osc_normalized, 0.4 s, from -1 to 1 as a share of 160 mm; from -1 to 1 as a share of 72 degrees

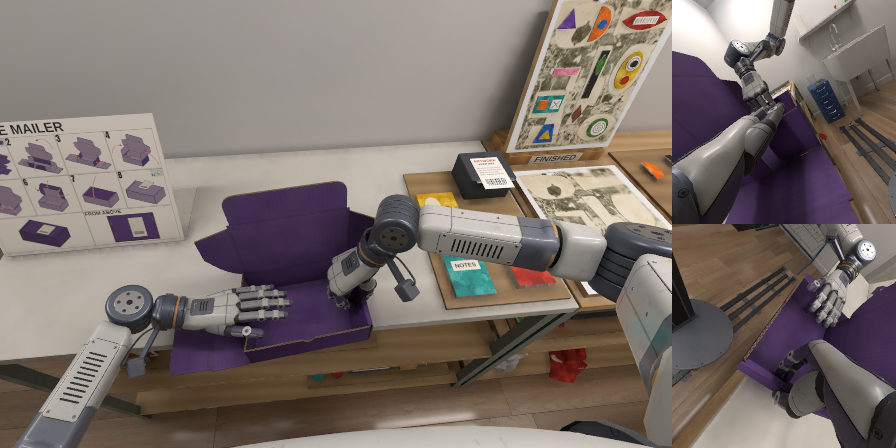R 399 -78 897, 2 -23 -97, -10 97 -23, 18, tips 15 31 123, 23 63 125, 6 64 125, -10 42 59, -22 41 53. L 365 139 857, -7 -51 -86, -11 86 -50, 30, tips 55 -104 74, 27 -144 97, 4 -154 102, -18 -145 97, -40 -122 87. Base. Head -6 52. Camera 123 -7 1502, 61 -6 -79, -10 -100 0

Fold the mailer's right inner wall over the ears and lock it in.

[0.000, 0.000, 0.000, 0.000, 0.000, 0.000, 1.00, 0.007, 0.025, -0.012, -0.004, -0.007, 0.001, 0.002, -0.008, -0.007, -0.006, -0.001, -0.005, 0.000, 0.000, 0.000, 0.000, 0.000, 0.000, 0.000, 0.000, 0.000, 0.33, -0.007, 0.000, 0.001, 0.000, 0.000, 0.000, 0.000, 0.000, 0.000, 0.000, 0.000, 0.000, -0.003, -0.006, -0.026, 0.000, 0.000, 0.000, 0.000, 0.000]
